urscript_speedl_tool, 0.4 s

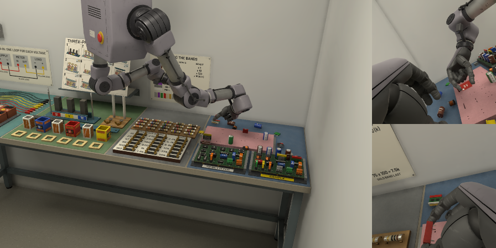R 186 757 1718, -73 65 23, 45 19 88, 15, tips 14 25 124, 22 67 125, 5 44 63, -12 42 56, -28 40 52. L 26 685 1813, 49 85 -18, -85 51 10, 33, tips 15 -23 124, 23 -71 125, 5 -71 125, -11 -40 66, -27 -38 59. Base. Camera 844, 1 42 91, 100 -3 0

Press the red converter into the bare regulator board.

speedl(in_tool([0.125, 0.009, 0.004, 0.15, 0.56, 0.12]), a=5) # right
rq_move(254) # right
set_thumb([0.000, 0.000, 0.000]) # right
set_index([0.000, 0.000, 0.000]) # right
set_middle([0.000, 0.000, 0.000]) # right
set_ring([0.000, 0.000, 0.000]) # right
set_little([0.000, 0.000, 0.000]) # right
speedl(in_tool([0.028, -0.132, 0.086, 0.64, 0.18, 0.19]), a=5) # left
rq_move(166) # left
set_thumb([0.000, 0.000, 0.000]) # left
set_index([0.000, 0.000, 0.000]) # left
set_middle([0.000, 0.000, 0.000]) # left
set_ring([0.000, 0.000, 0.000]) # left
set_little([0.000, 0.000, 0.000]) # left
set_base([0.000, 0.000, 0.000])
